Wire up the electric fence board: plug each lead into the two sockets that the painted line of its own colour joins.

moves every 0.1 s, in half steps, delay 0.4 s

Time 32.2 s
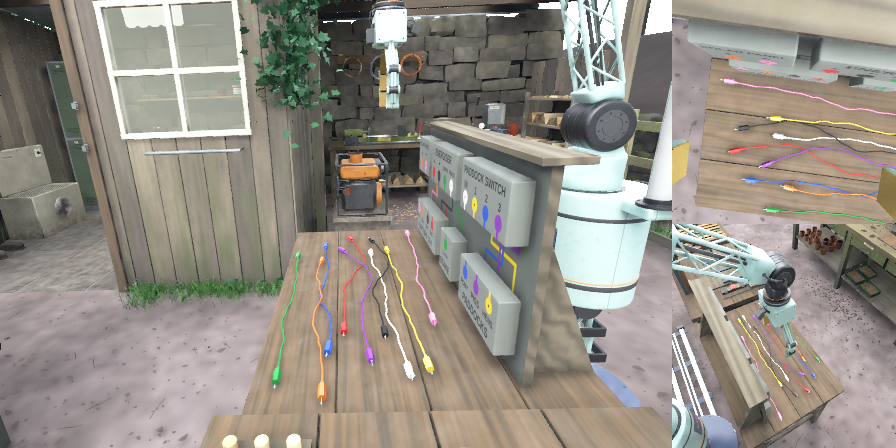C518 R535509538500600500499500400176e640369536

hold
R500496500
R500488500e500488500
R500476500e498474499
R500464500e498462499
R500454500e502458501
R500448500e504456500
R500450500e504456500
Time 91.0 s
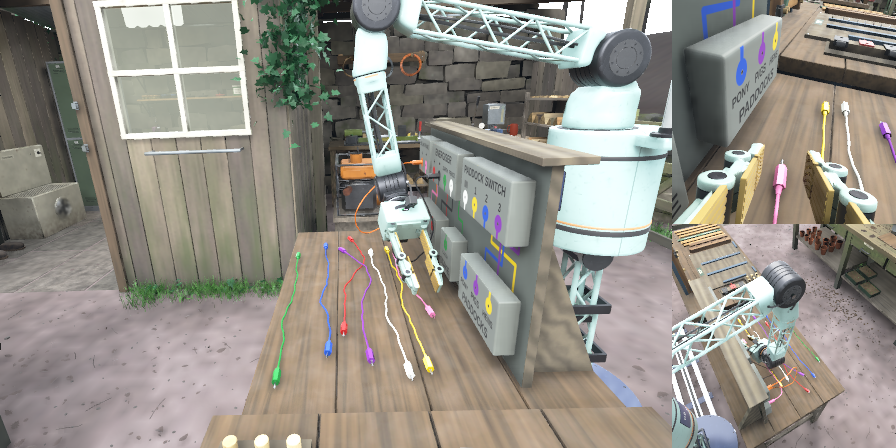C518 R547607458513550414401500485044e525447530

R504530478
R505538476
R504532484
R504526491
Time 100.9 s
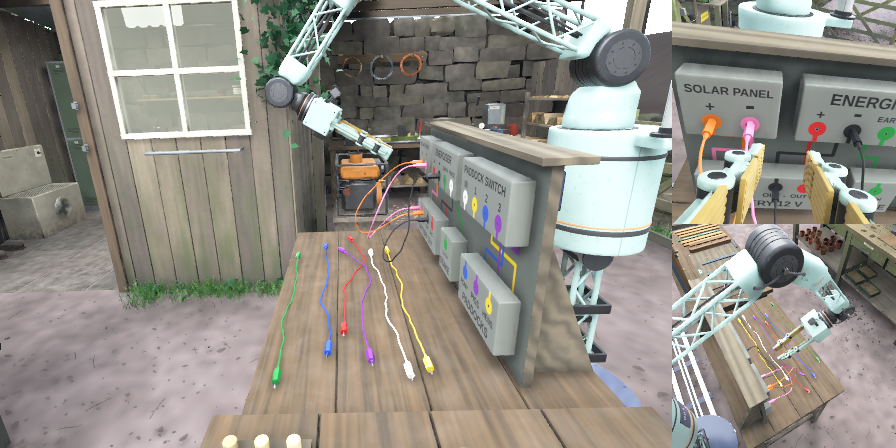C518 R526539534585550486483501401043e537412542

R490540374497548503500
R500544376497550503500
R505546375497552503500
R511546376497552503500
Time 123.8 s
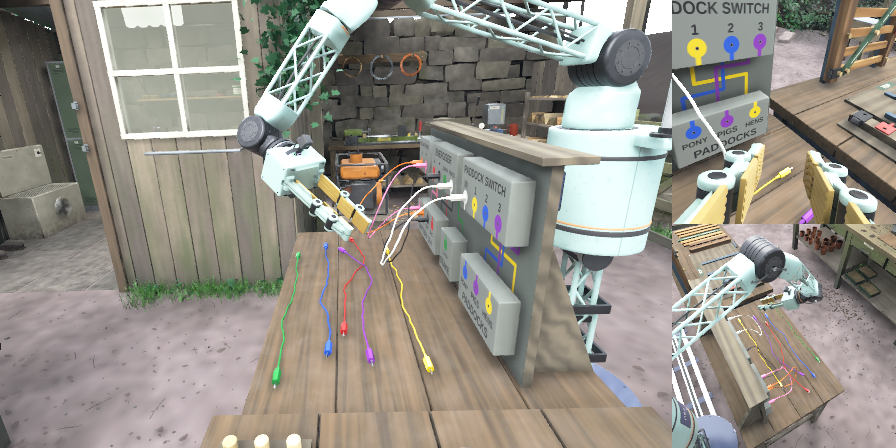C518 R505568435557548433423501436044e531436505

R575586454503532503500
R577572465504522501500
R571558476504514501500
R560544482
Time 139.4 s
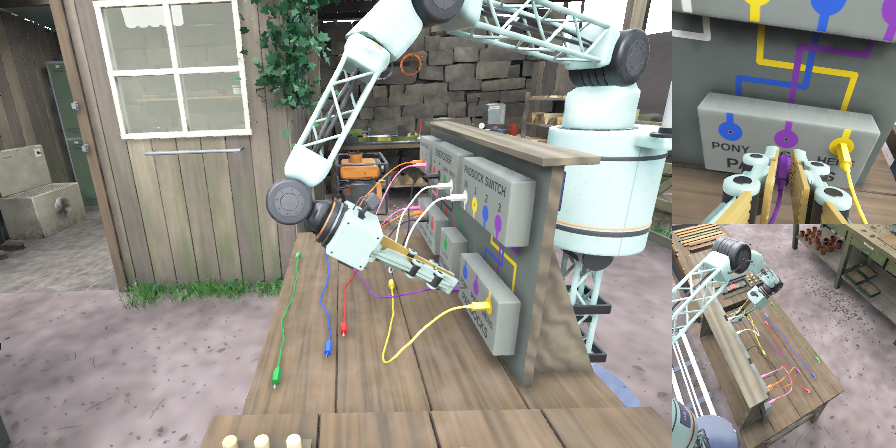C518 R549588423586550499499500400013e542454459

R515500501
R517500500
R522500500
R526500499
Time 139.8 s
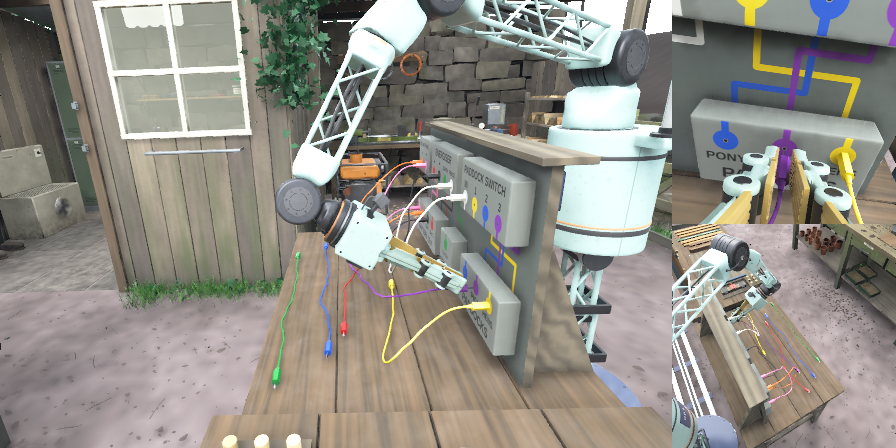C518 R553588423586550499499500400013e543452458

R526500499
R522500500
R517500500
R506500500
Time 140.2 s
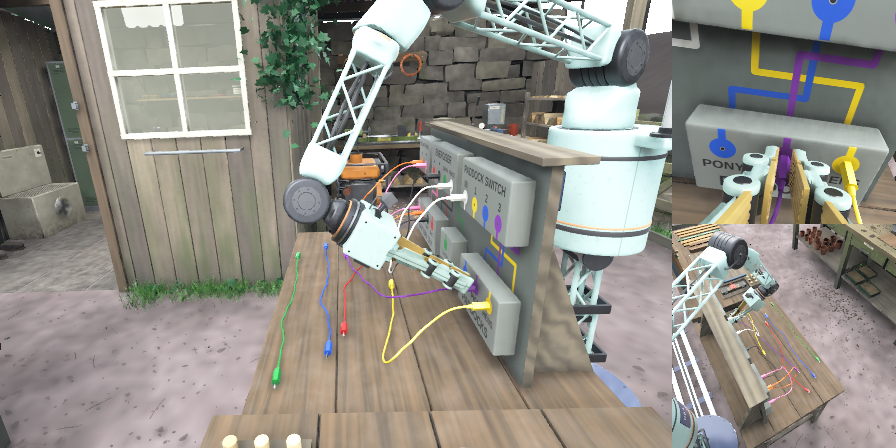C518 R556588423586551499499500400013e544449458

R497500501
R496500500
hold
hold
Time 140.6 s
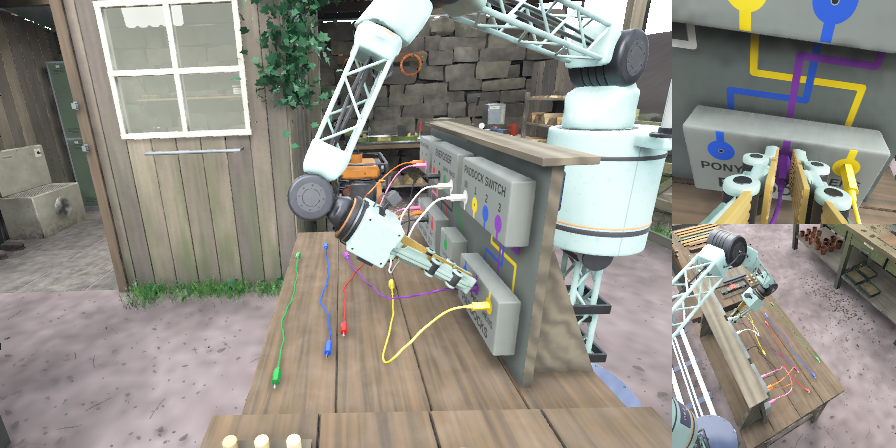C518 R557588423585552499499500400013e545448457

R498500499500500500510
R497500501500500500500
hold
hold
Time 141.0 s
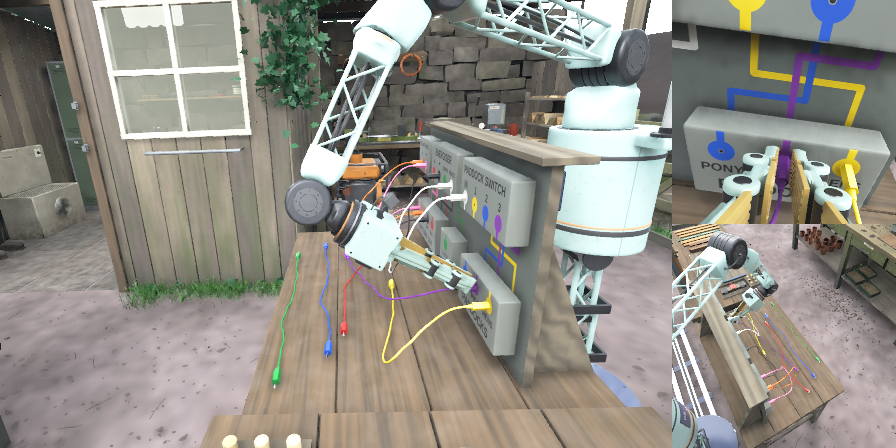C518 R557588423586550500499500400013e544450457

R487494499500500500520
R464482499
R435472501500506500500
R416472502500516500500
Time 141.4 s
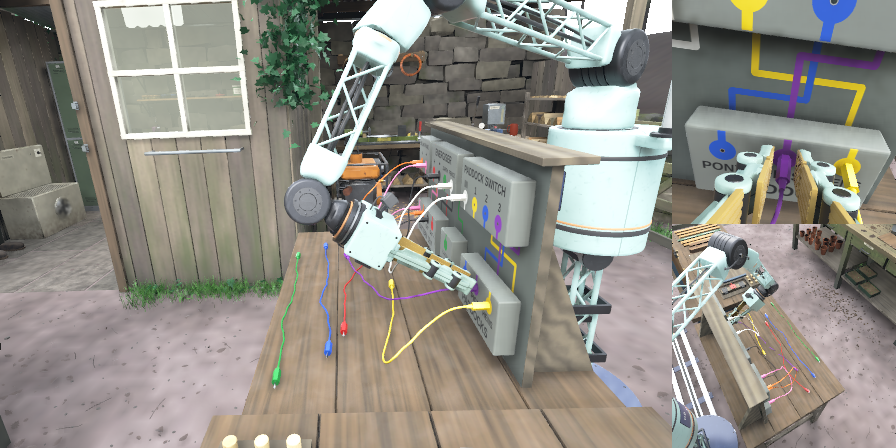C518 R556588423586550500499500400024e544450458

R408480505498530499500
R412490507498546499500
R422498509498556499500
R431502508498560499500
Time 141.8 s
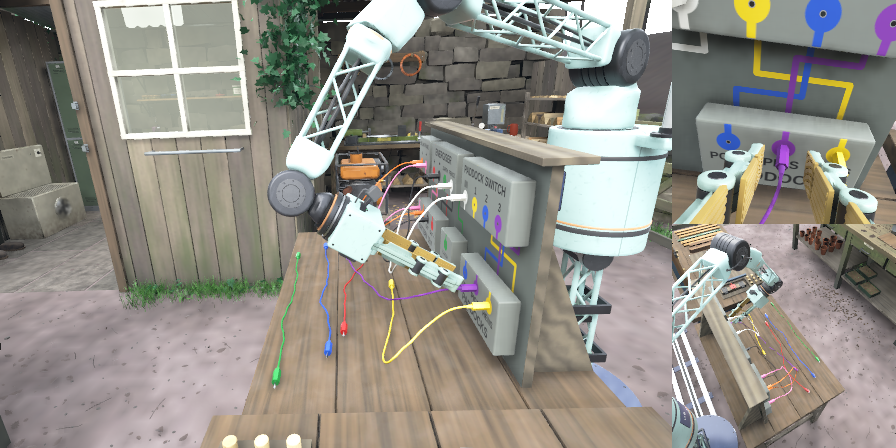C518 R544583423586551496495501400043e541452462

R436506505498560499500
R440508505497560501500
R443510504499560502500
R445510505499560502500
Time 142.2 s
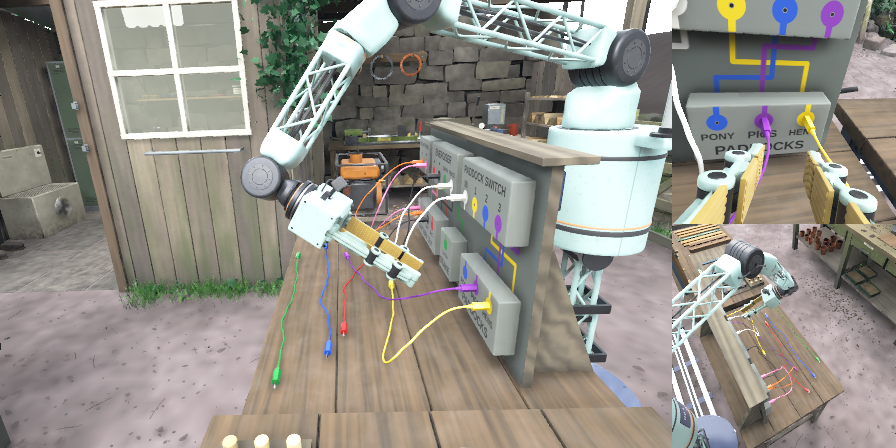C518 R527582425580550466461501408043e533451480

R445514505499560502500
R447516505501560503500
R445520505502558501500
R443526504502558501500
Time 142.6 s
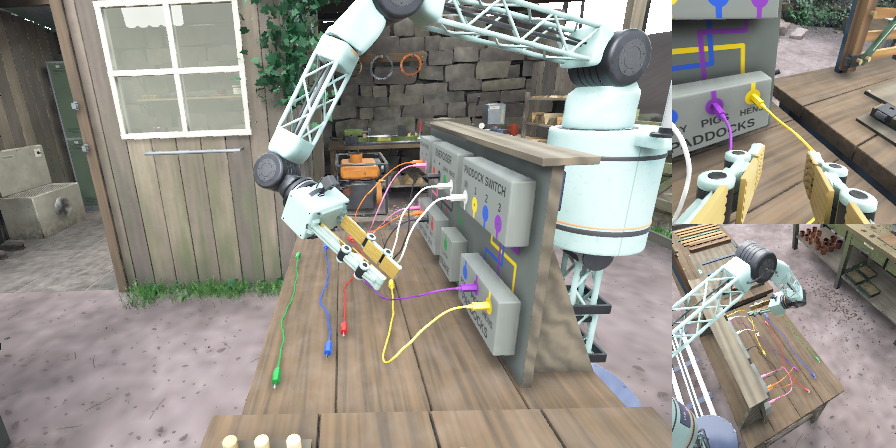C518 R515584425559549436427500432043e530445496

R443534504501556503500
R445540503501554503500
R450552502502544501500
R459564501502530501500
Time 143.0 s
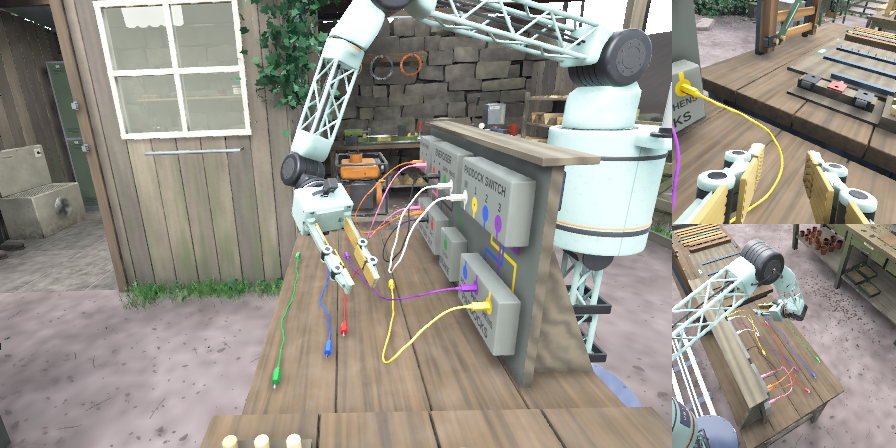C518 R503588426529549418406501467043e529440505

R472566500502516501500
R483558500501508503500
R494542500
hold
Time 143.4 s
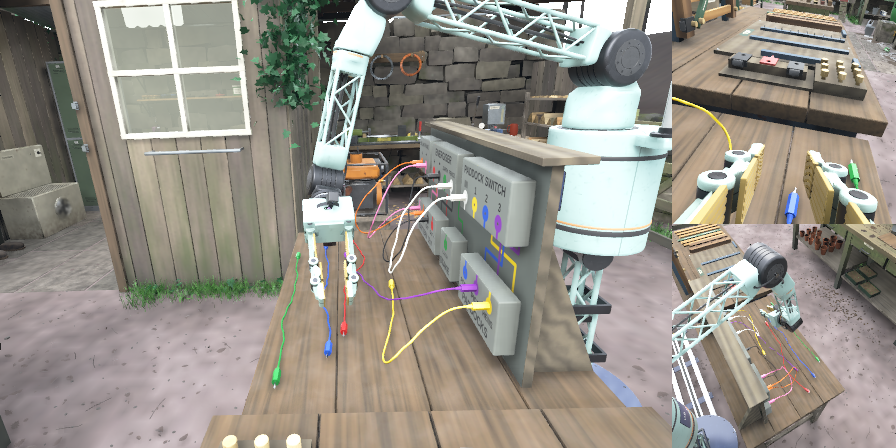C518 R493598426504549413400501496043e528445507

R500504500502502501500
hold
hold
hold
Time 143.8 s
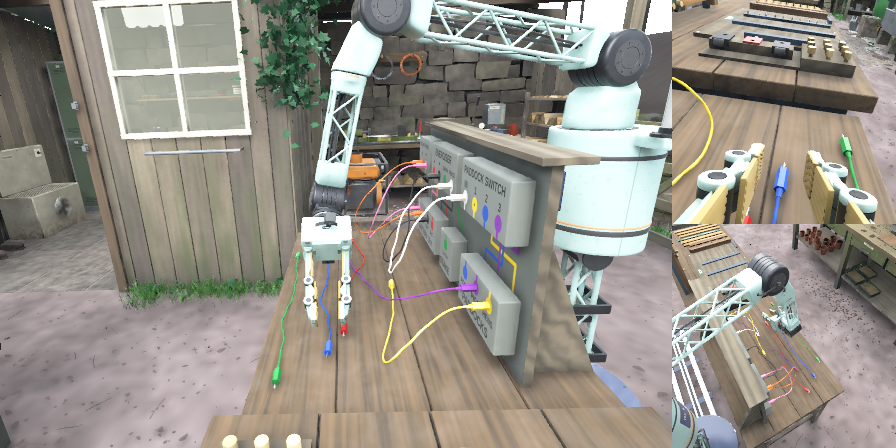C518 R490607426501549413400500499043e526453506

R502516490500506500480
R502532479500510500500
R500538477500508500500
R498532484500506500500
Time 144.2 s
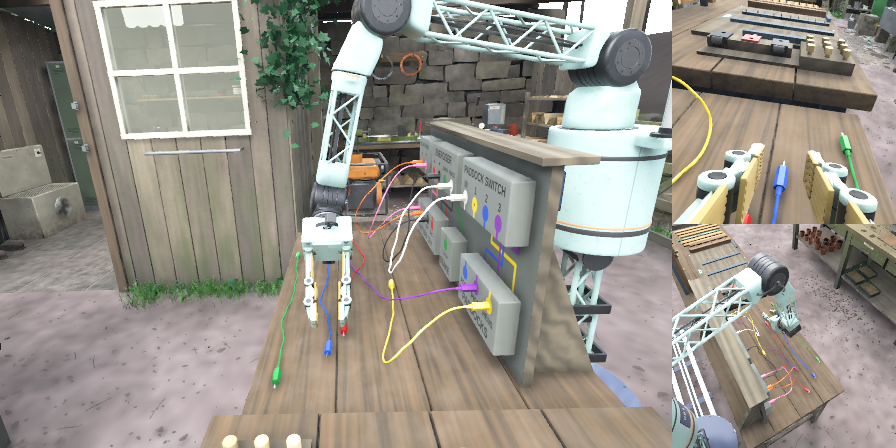C518 R490607426500550413400500500043e526453506

R499528491
R500522494
R500512496
hold
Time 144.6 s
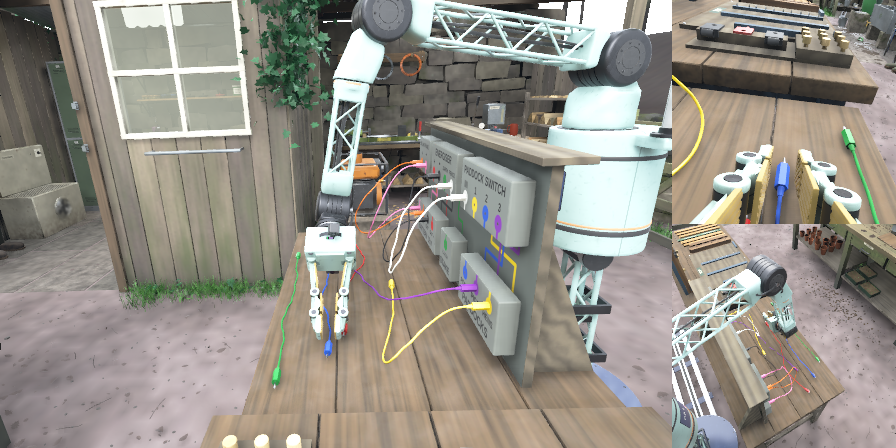C518 R490614422496550413400500505023e526458502

hold
R500500500502500501476
hold
hold
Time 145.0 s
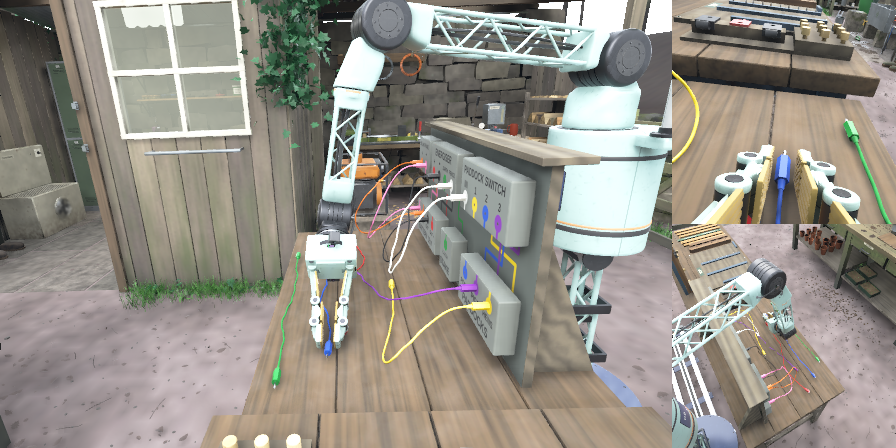C518 R490617421495550413400500506023e526461501

hold
hold
hold
hold
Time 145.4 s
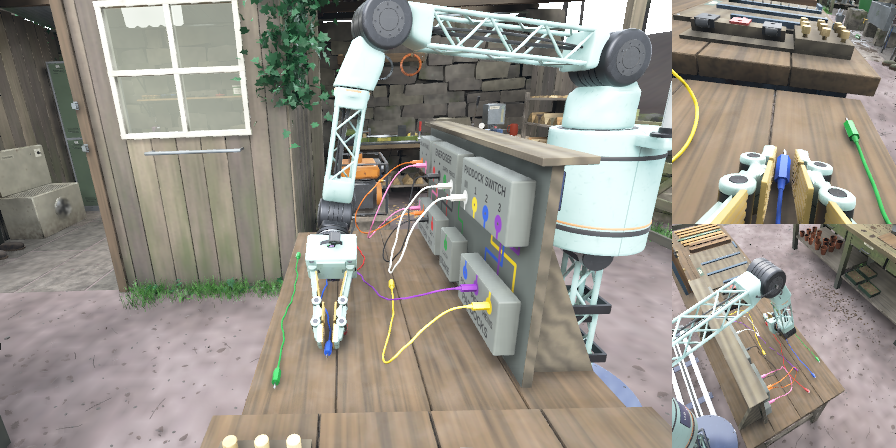C518 R490617421495550414400500506014e526461501

hold
R503472503
R507444505500496500500
R514430508500478500500
R518436509501458498500
R521446512499444497500
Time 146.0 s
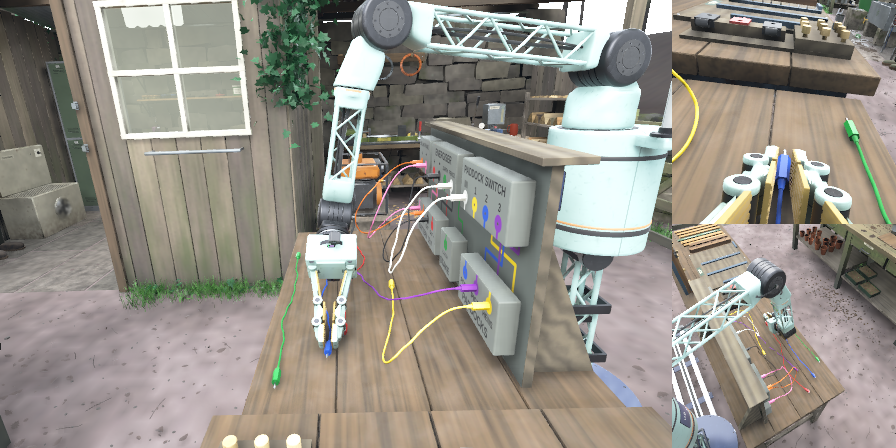C518 R490615421495550413400500506013e526459501

R524454516499440497500
R524464516498440499500
R528470517498440499500
R530474516498440499500
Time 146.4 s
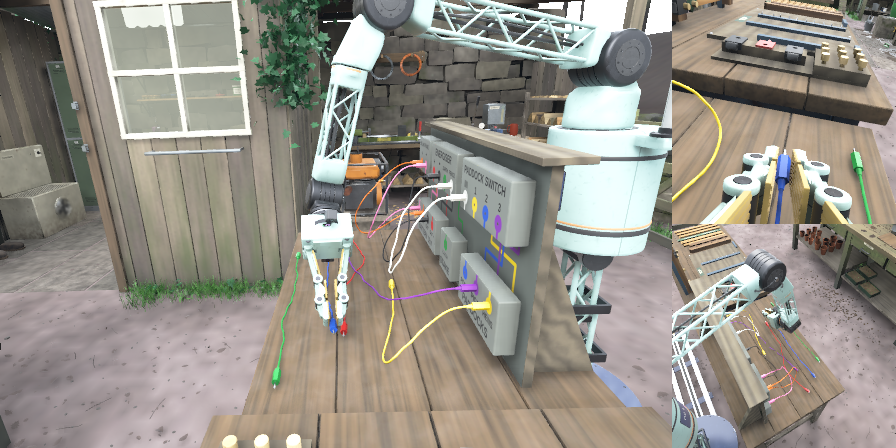C518 R494601423515551415402500482013e527450504

R530478516499440497500
R531482514501440498500
R534484511501440498500
R540484509501440498500
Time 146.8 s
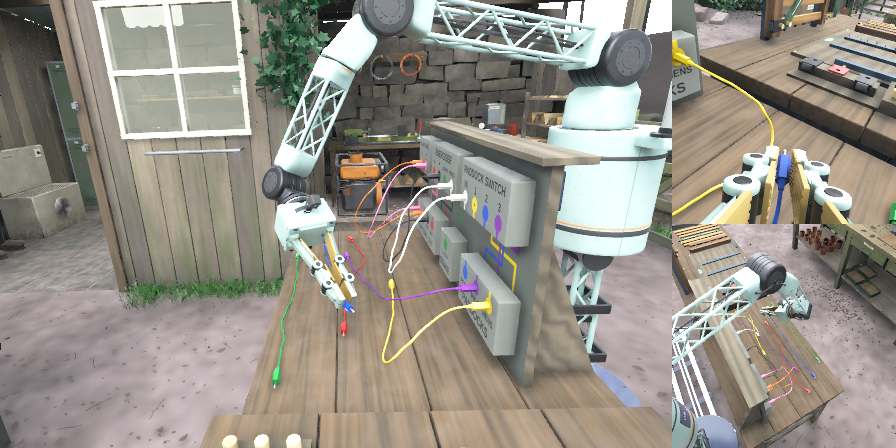C518 R499594426549551429418499443013e526456501

R542486508501440498500
R547488507501440498500
R555490506501440496500
R573492504501444496500
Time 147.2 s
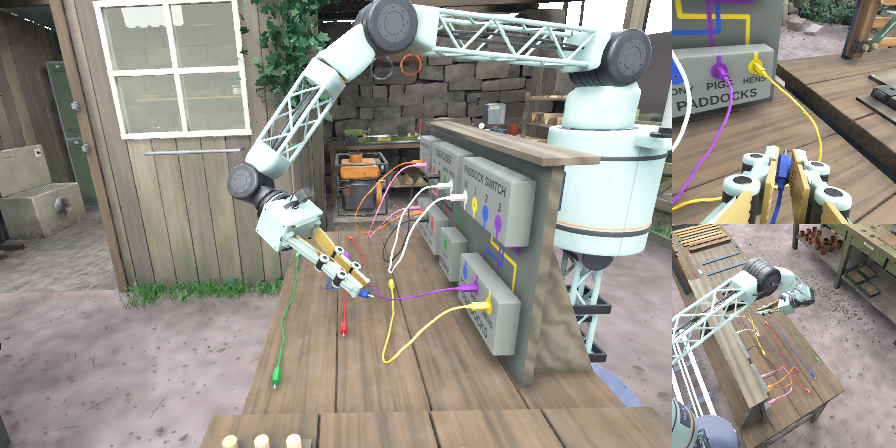C518 R507590429574551456449499414013e528466490

R591496503501454498500
R605500506503472499500
R609502512
R597504526500496500500
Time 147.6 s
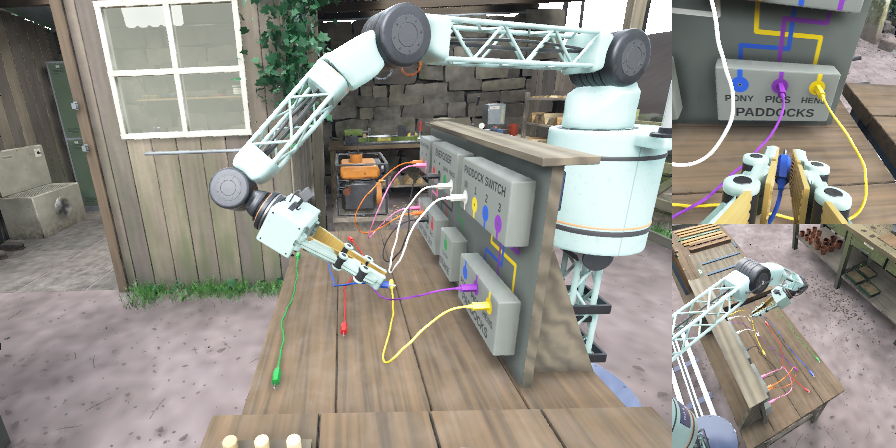C518 R518588430585551488486499401013e532471475

R578504536
R552502543
R531500542
R513500528
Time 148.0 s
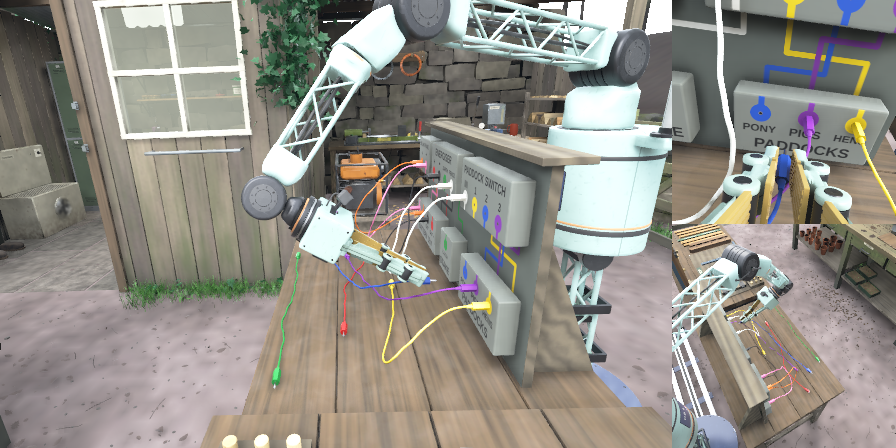C518 R540588433587550498498499400013e538457467

hold
hold
hold
hold
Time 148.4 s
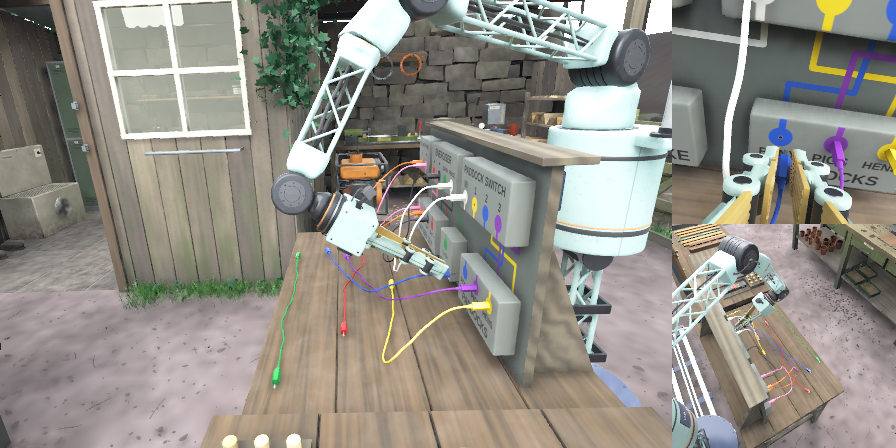C518 R548588441586550498498499400013e538449470

hold
R510500502
R520500503
R523500502
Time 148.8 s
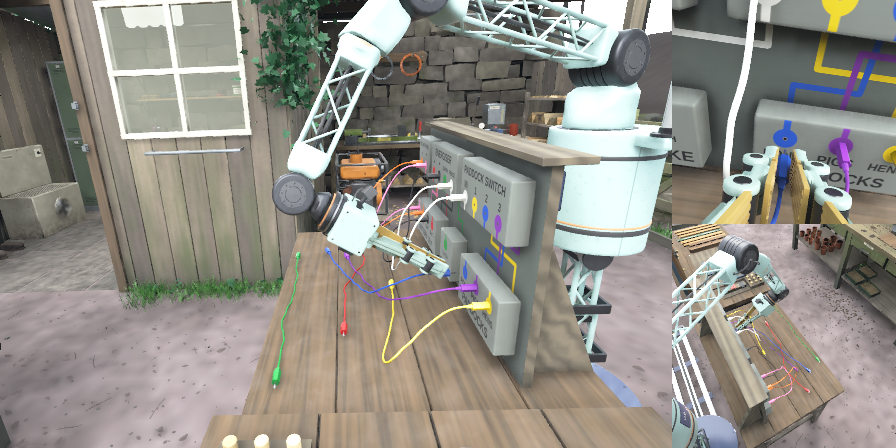C518 R548588441586550499499500400013e538450470

R517500500
R515500499
R515500499
R517500500
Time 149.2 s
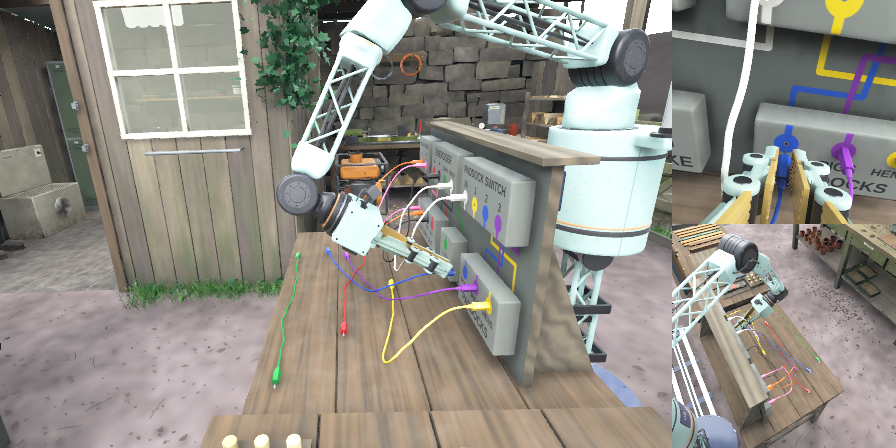C518 R551588441586550499499499400013e538448469

R523500500
R527500502
R528500500
R525500501
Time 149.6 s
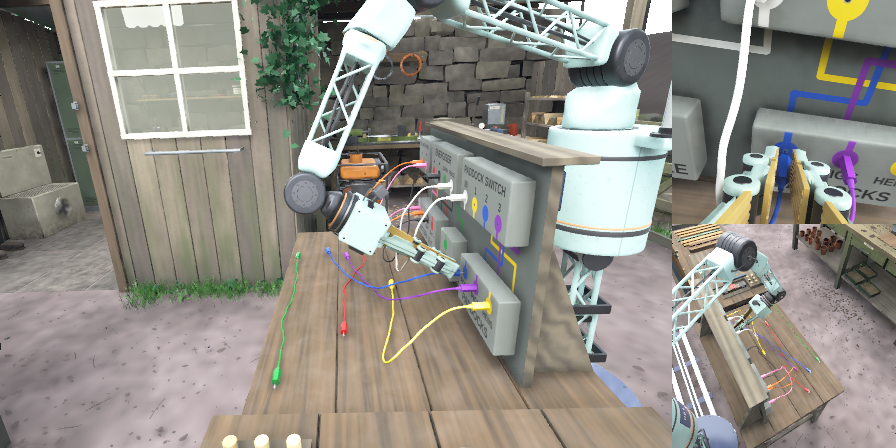C518 R555588441586551498499499400013e539446469

R516500502
R507500503502498494500
R497500503
hold
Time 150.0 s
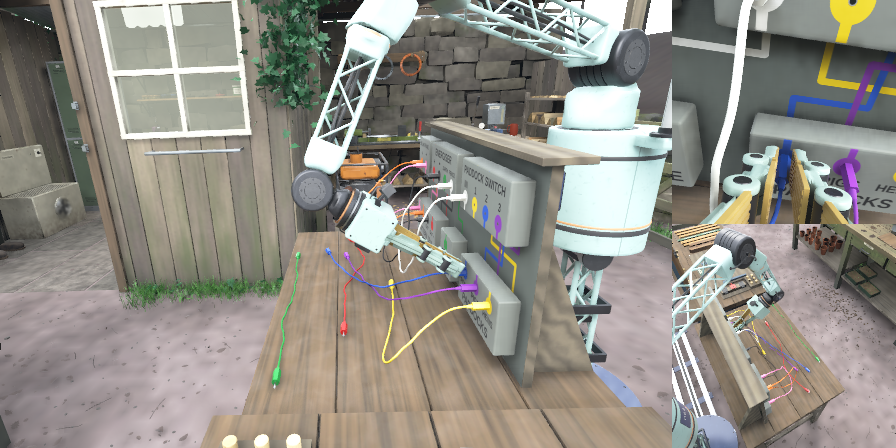C518 R557588441585552498498499400013e540443468

R497500501
R497500501
hold
hold
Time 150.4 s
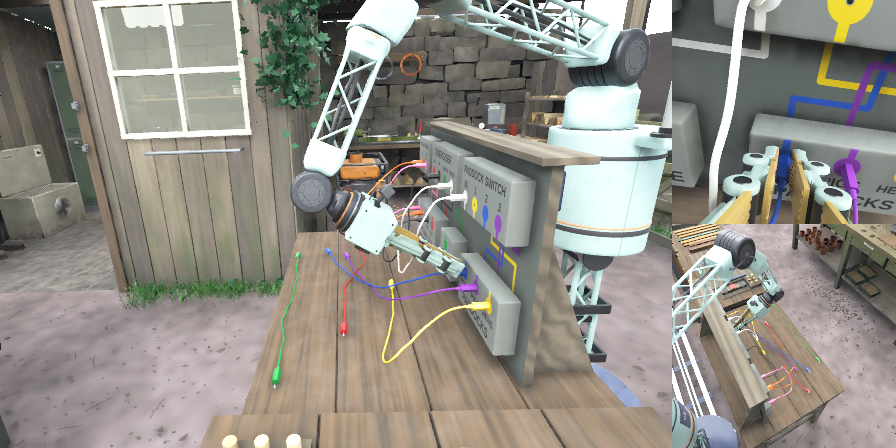C518 R557588441586550499499500400013e540446468

hold
R500500500500500500500
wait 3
R500500500500500500510
hold
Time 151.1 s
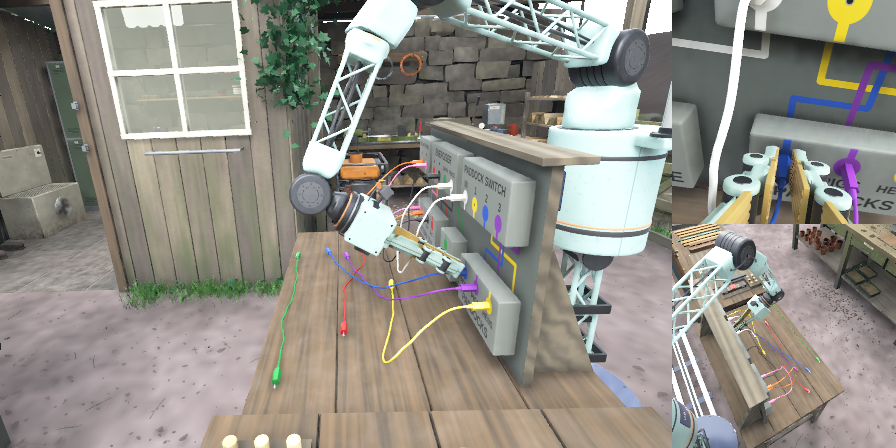C518 R557588441587550499499500400013e540446468

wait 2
R497500501500500500520
R480490503501500503500
R455476504500500504500
R428466509499496508500
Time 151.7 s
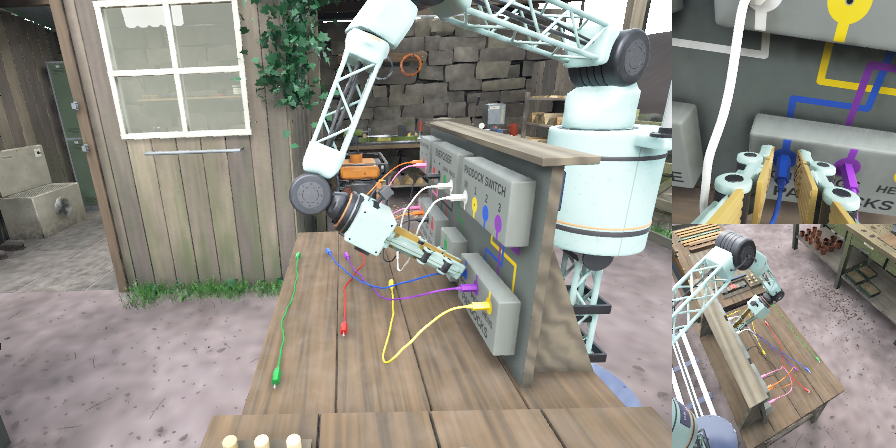C518 R557588441587550499499500400024e540446468

R407466514500490511500
R390470518500478511500
R380476523498468510500
R377486526499460508500
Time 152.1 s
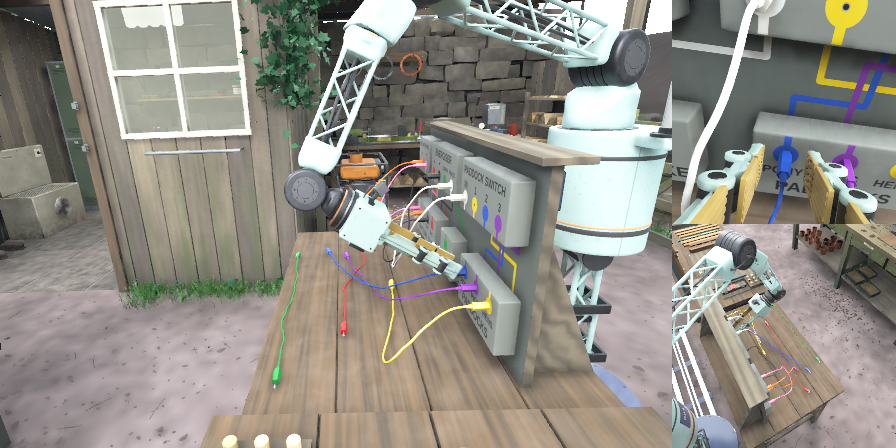C518 R550585442585552499499500400044e539444470

R377492530501454509500
R378498535500448506500
R381502538500444506500
R386506546500442504500
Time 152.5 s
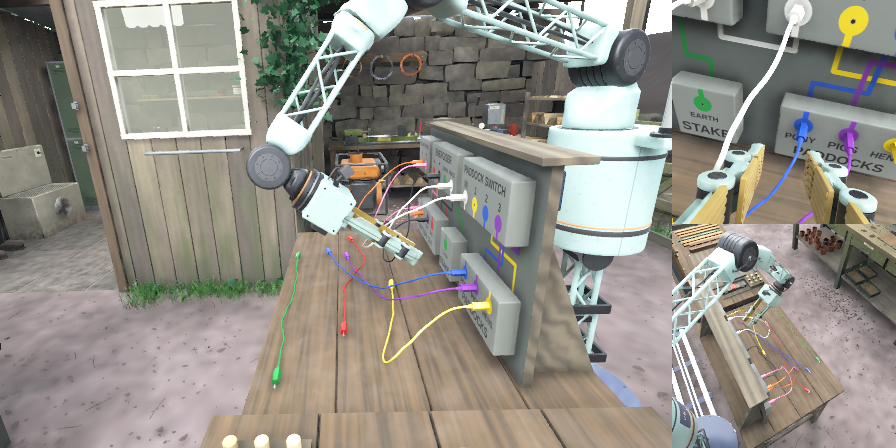C518 R526579446580559512516499401044e538451470

R394506554500440504500
R405508569503438503500
R415508581504438501500
R433512592506438502500
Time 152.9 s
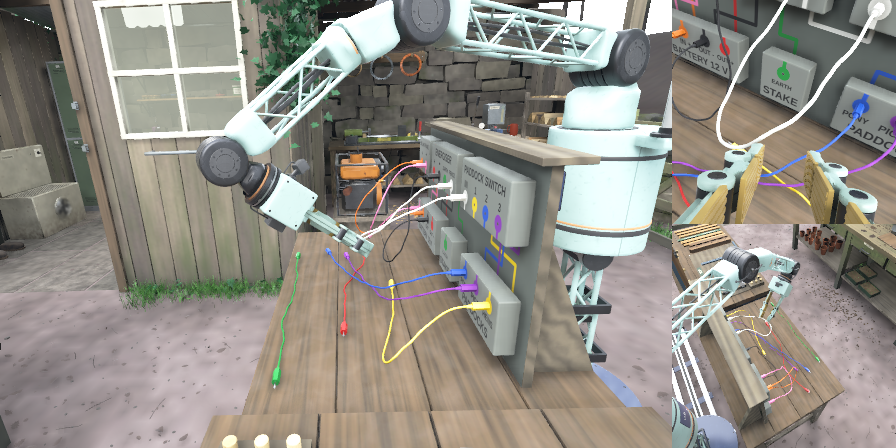C518 R500578453568563538550498413044e537471465

R448514602506438502500
R469510604506442502500
R486510599506446502500
R496514599506448502500
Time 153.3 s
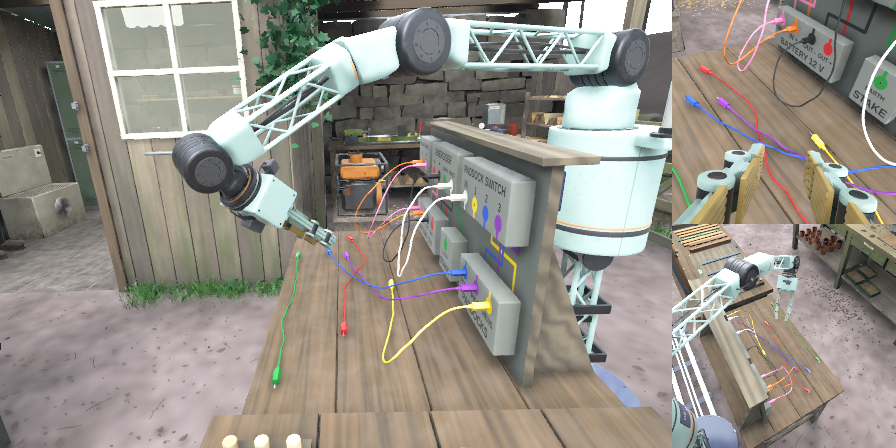C518 R481579468548563561580498440044e537474463

R506518601506450502500
R512524608506452502500
R524536612507452503500
R532548611508454501500
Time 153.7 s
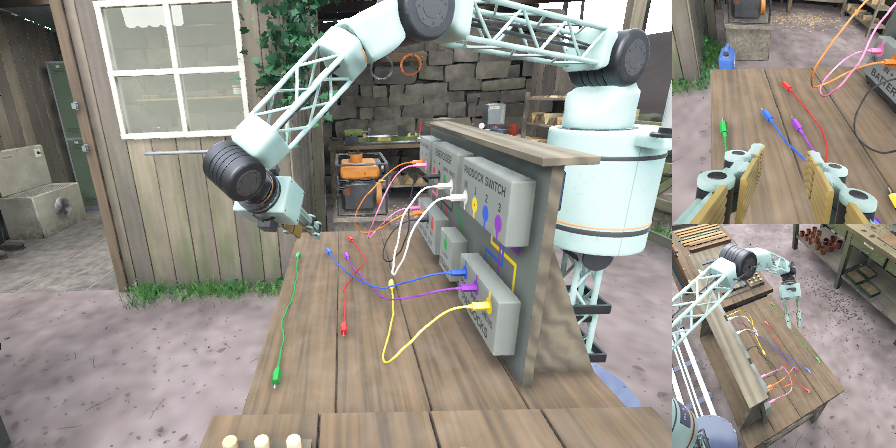C518 R475582490521560577597499474044e539454465

R539558599508460501500
R542562585508468501500
R542560570506480500500
R539556556504490500500
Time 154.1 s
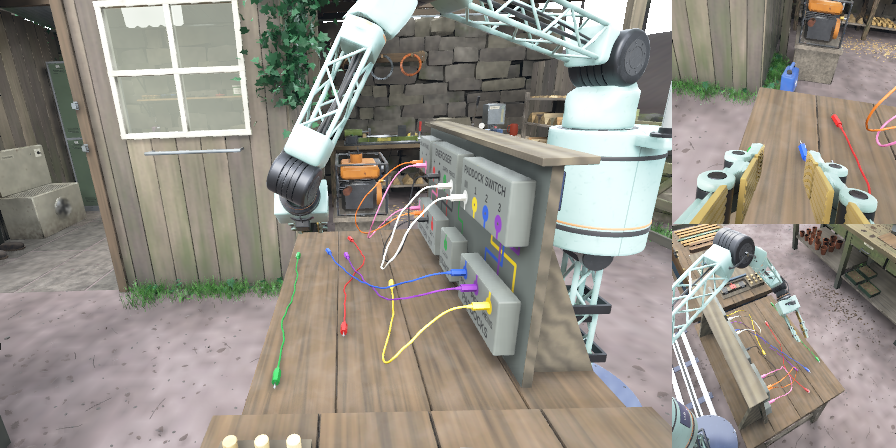C518 R478588513492555583600501509044e540441470

R532548540
R525538529
R515522516
hold
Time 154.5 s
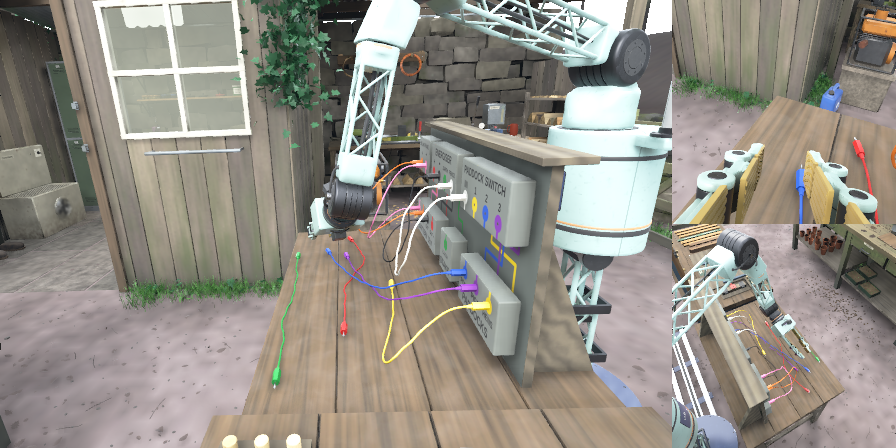C518 R486601530475550583596501529044e537446474

hold
hold
R495516513500502500480
R493530523
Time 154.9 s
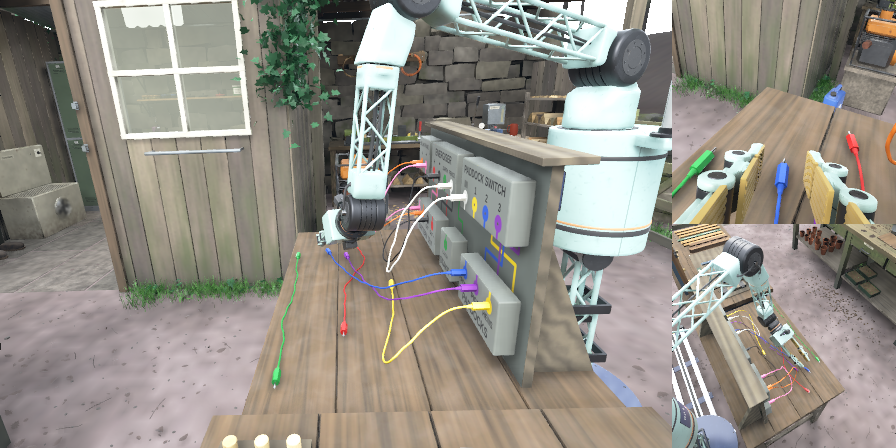C518 R490607536474550583595500530044e536450475

R493538525500502500500
R495534518
R498526512500500500500
R497522507
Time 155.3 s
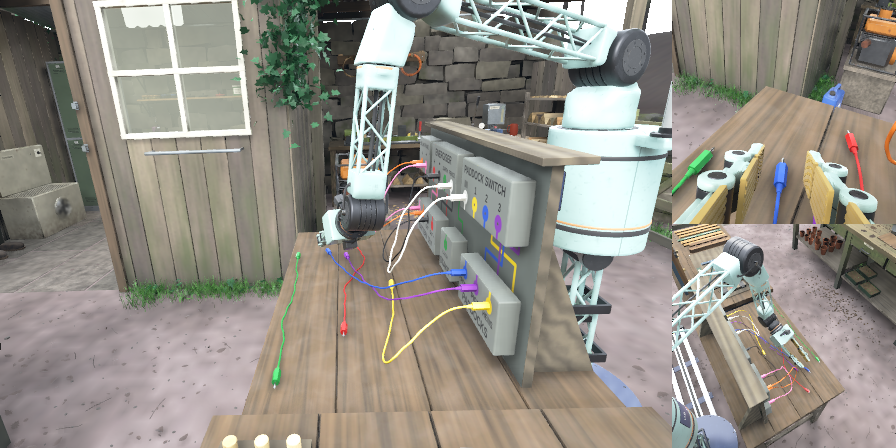C518 R490609537475550583596500529041e534453477

R499512504
hold
hold
R500500500498500499476
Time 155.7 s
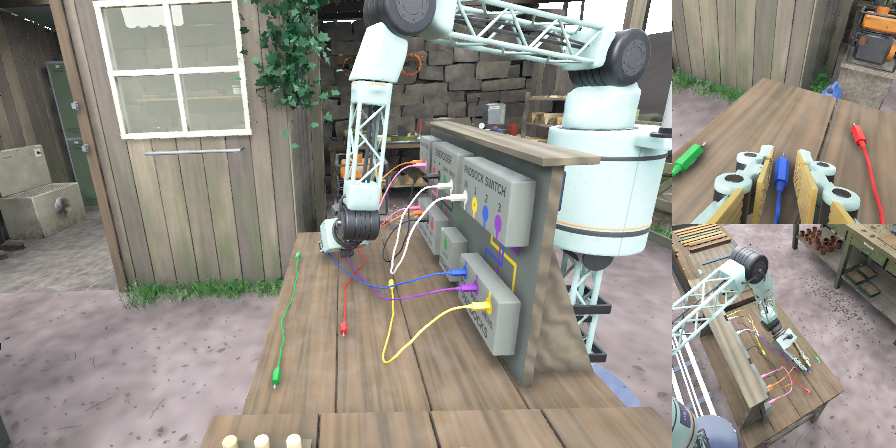C518 R489616541476550584596500527024e532459479

R500500500
R500500500500500500500
R500500500
hold
